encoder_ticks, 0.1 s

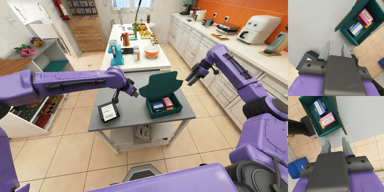R joints 85 60 108 65 -32 -121 -28, 575 -401 1066, 2 41 -91, 98 -19 -7, 40. L joints 121 24 63 101 -62 -55 38, 536 -17 1061, 33 -35 -88, -75 -66 -2, 40. Torso joints 783. Base. Head -10 49. Camera 128 -13 1496, 65 -11 -75, -17 -99 0
3020,2727,3274,2790,1680,673,1725,40,3429,2323,2761,3201,1344,1428,2483,40,783,0,0,2048,1938,2603

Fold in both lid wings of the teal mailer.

3063,2552,3287,2498,1735,536,1534,40,3305,2303,2877,3029,1502,1318,2111,40,783,0,0,2048,1939,2603
